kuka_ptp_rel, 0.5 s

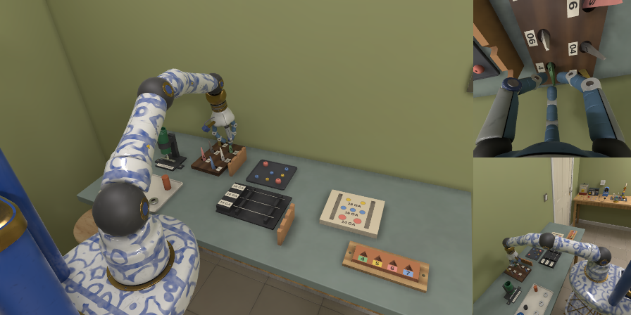R joints -27 64 -26 53 22 59 -44, 698 158 892, 15 -4 -99, 64 76 7, 19, tips 0 -18 147, 16 9 147, -15 9 147. Torso joints 559. Base. Camera -256 -523 1589, 69 47 -56, 51 -86 -10

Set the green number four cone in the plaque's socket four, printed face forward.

PTP_REL {A1 0.56, A2 2.36, A3 0.60, A4 -1.29, A5 0.10, A6 -1.22, A7 0.22}
GRIP(0.0)
SET_thumb({thumb_x 0.0, thumb_y 7.7, thumb_z 0.1})
SET_index({index_x -6.8, index_y -4.1, index_z 0.2})
SET_middle({middle_x 7.0, middle_y -4.2, middle_z 0.3})
